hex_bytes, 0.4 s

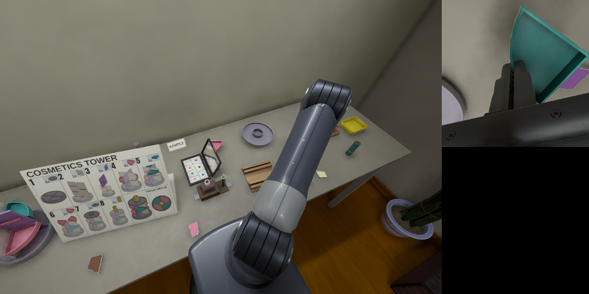R 405 676 631, 0 100 0, 88 0 -47, 2. Base. Camera 760, 0 78 62, 100 0 0

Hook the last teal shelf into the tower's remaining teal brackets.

47760462D7FC815563FF9800800800
